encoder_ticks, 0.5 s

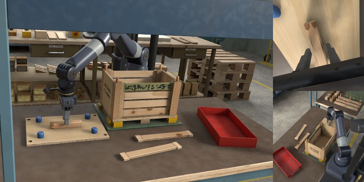R joints 50 66 47 0 67 -140, 456 -473 41, 0 1 -100, -100 0 0, 41. Torso joints 481. Base. Camera 1649 -642 635, -87 36 -34, 35 93 10
2618,2798,2585,2049,2813,451,41,481,0,0,2048

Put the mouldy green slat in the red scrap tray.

2590,2618,2734,2049,2844,479,28,481,0,0,2048
